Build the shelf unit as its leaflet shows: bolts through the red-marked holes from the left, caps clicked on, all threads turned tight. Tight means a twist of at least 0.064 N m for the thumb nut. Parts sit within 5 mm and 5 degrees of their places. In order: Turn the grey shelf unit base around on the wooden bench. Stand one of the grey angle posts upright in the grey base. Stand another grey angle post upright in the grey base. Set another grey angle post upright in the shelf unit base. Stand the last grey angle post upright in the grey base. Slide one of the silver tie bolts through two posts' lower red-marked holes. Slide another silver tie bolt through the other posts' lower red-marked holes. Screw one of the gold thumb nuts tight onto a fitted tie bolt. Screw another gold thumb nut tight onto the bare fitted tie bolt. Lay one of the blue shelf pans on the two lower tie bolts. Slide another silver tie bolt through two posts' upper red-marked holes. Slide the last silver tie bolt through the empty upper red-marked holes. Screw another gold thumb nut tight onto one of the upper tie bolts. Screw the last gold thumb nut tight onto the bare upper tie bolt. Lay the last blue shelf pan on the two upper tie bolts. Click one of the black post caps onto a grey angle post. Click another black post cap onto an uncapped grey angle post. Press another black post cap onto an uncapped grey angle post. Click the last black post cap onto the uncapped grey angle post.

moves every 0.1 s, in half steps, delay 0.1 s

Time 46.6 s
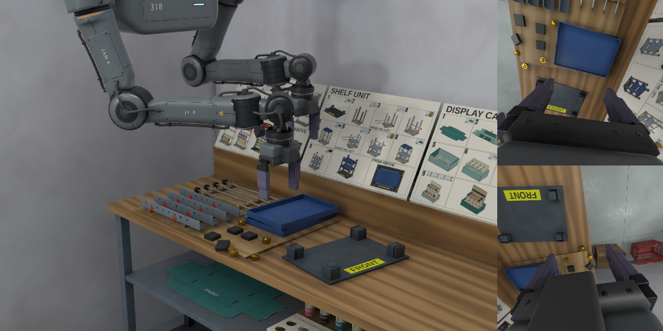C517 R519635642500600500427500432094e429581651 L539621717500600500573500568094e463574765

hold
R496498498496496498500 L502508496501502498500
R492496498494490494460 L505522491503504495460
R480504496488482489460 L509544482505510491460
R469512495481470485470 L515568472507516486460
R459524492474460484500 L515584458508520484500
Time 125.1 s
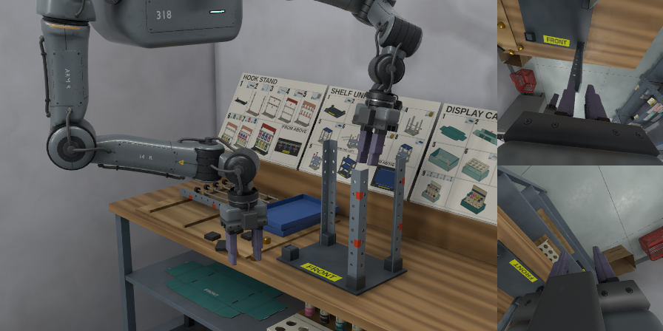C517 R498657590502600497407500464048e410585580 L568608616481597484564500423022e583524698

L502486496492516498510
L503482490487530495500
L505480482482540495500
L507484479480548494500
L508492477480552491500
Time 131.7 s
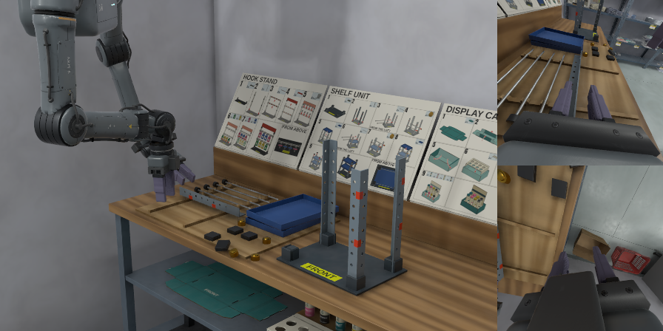C517 R441657698503600499468500405048e392585624 L450669774564534431427500432032e388564806

hold
hold
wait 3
L502500501
hold
hold
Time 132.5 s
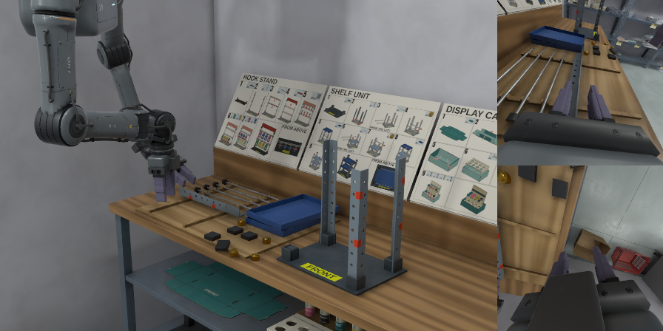C517 R441657698503600499468500405048e392585624 L451670775564534431427500432032e389565805

hold
L502512496
L505522496
L504528493
L501530498
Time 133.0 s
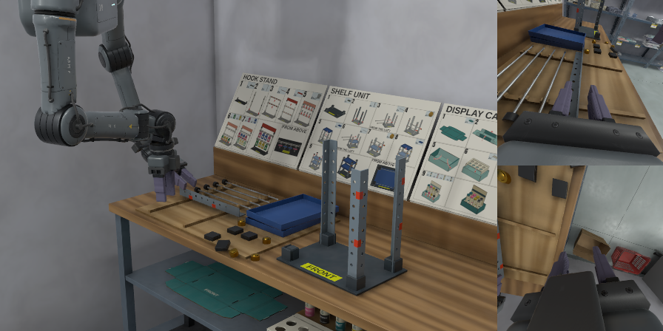C517 R441657698503600499468500405048e392585624 L451673774564534431427500432032e390567803

L500528500
L500522500
L501512498
hold
hold
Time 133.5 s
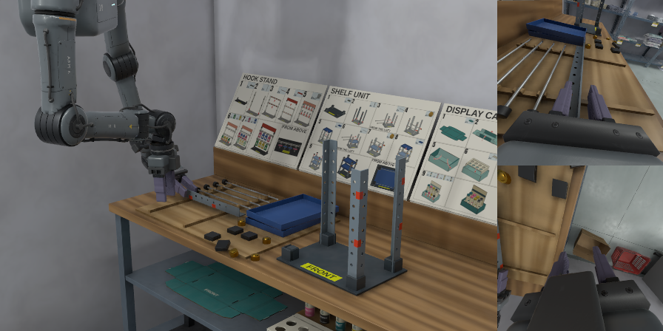C517 R441657698504600499468500405048e392585624 L451678774564534431427500432032e396574794

L499500502
L500500500499500502468
L500500500
L500500500
hold
hold
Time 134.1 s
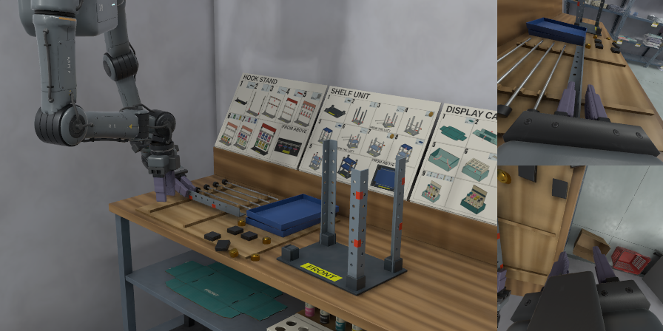C517 R441657698503600499468500405048e392585624 L451679774564535431427499432008e396573794

hold
hold
hold
L502484501505500503500
L502466501511500508500
L501450503515500515500
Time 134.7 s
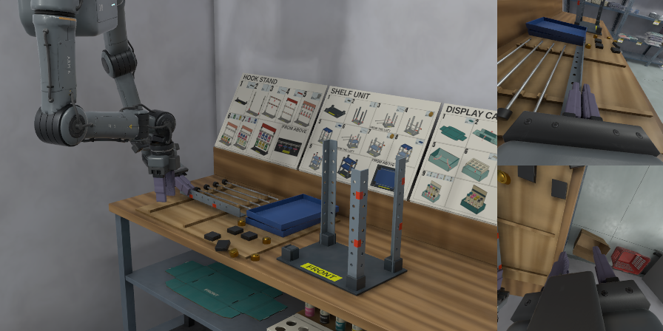C517 R441657697503600499468500405048e392585624 L452676774563538433427500432007e394571798

L505440496517500518500
L506438492519500519500
L511430488523500521500
L517418480525500525500
L526410473530502529500
